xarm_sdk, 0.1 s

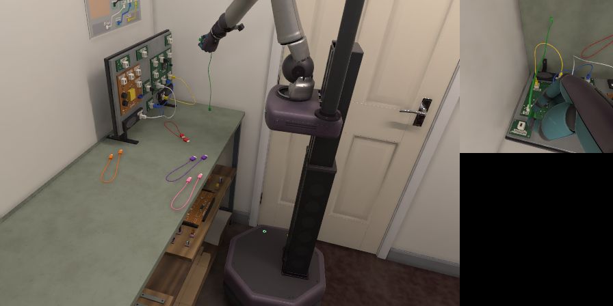R 501 -345 1252, 70 -71 -4, 1 7 -100, 1, tips 14 36 124, 16 58 126, 7 45 62, -10 43 55, -22 42 51. Base. Camera 120 1258 1667, 11 -84 -53, -98 -17 7
arm.set_servo_cartesian([501.3, -344.6, 1251.9, -92.4, 2.9, -135.6])
arm.set_gripper_position(5)
arm.move_thumb(13.7, 36.0, 124.2)
arm.move_index(15.6, 58.4, 126.0)
arm.move_middle(6.9, 44.7, 62.3)
arm.move_ring(-10.0, 42.9, 55.4)
arm.move_little(-22.3, 41.6, 50.5)
base.move(0.0, 0.0, 0.0)

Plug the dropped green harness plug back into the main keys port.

arm.set_servo_cartesian([509.9, -309.7, 1222.3, -92.2, 2.5, -134.6])
arm.set_gripper_position(0)
arm.move_thumb(15.4, 49.8, 119.4)
arm.move_index(17.7, 44.4, 121.0)
arm.move_middle(6.8, 44.8, 63.2)
arm.move_ring(-10.1, 43.1, 56.0)
arm.move_little(-22.0, 41.7, 50.6)
base.move(0.1, 0.0, 0.0)
